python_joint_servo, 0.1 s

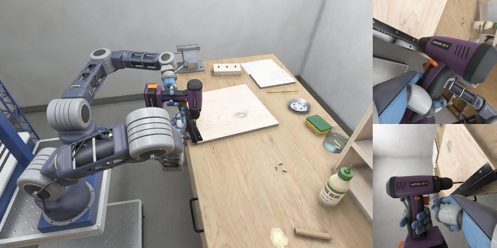R joints 15 57 32 125 103 74 -38, 588 144 163, -21 76 62, 57 61 -55, 0, tips 27 66 80, 24 89 104, 5 34 54, -9 32 49. L joints 82 87 94 109 -17 68 91, 588 164 212, -14 -94 31, -11 33 94, 22, tips 12 -23 102, 17 -66 104, 3 -50 104, -11 -55 101. Torso joints 554. Camera 559 -586 759, 7 73 -68, 99 -14 -4
right.servo_j([0.270, 0.988, 0.551, 2.187, 1.803, 1.283, -0.669])
right.gripper.move(0.000)
right.move_thumb(0.027, 0.066, 0.080)
right.move_index(0.024, 0.089, 0.104)
right.move_middle(0.005, 0.034, 0.054)
right.move_ring(-0.009, 0.032, 0.049)
left.servo_j([1.434, 1.519, 1.637, 1.897, -0.298, 1.187, 1.594])
left.gripper.move(0.022)
left.move_thumb(0.012, -0.023, 0.102)
left.move_index(0.017, -0.066, 0.104)
left.move_middle(0.003, -0.050, 0.104)
left.move_ring(-0.011, -0.055, 0.101)
torso.move(0.554)

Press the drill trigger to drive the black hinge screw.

right.servo_j([0.252, 0.992, 0.561, 2.177, 1.825, 1.273, -0.672])
right.move_thumb(0.028, 0.065, 0.080)
right.move_index(0.024, 0.093, 0.102)
right.move_ring(-0.008, 0.031, 0.050)
left.servo_j([1.436, 1.503, 1.636, 1.900, -0.295, 1.183, 1.589])
left.gripper.move(0.007)
left.move_thumb(0.012, -0.045, 0.095)
left.move_index(0.017, -0.052, 0.103)
left.move_middle(0.004, -0.041, 0.101)
left.move_ring(-0.010, -0.050, 0.100)
torso.move(0.553)
